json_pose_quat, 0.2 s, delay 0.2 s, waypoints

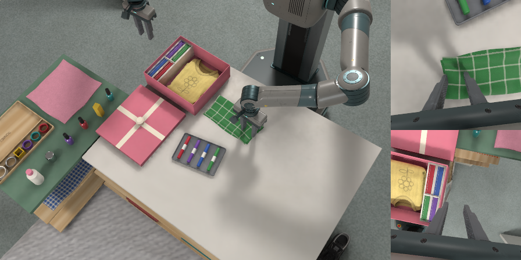R 566 -419 198, 0 0 -100, 3 -100 0, 39. L 629 138 14, 0 0 -100, -9 -100 0, 41. Base. Camera 1302 512 1527, -32 -33 -89, -59 80 -8
{"right": {"position": [0.566, -0.419, 0.198], "rotation": [0.001, 1.000, 0.014, 0.001], "gripper": 0.039}, "left": {"position": [0.629, 0.138, 0.014], "rotation": [0.002, -0.999, 0.045, -0.001], "gripper": 0.041}, "base": [0.000, 0.000, 0.000]}

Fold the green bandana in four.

{"right": {"rotation": [0.000, 1.000, 0.006, 0.002]}, "left": {"position": [0.629, 0.133, 0.013], "rotation": [0.002, -0.999, 0.048, 0.000], "gripper": 0.031}, "base": [0.000, -0.001, 0.000]}
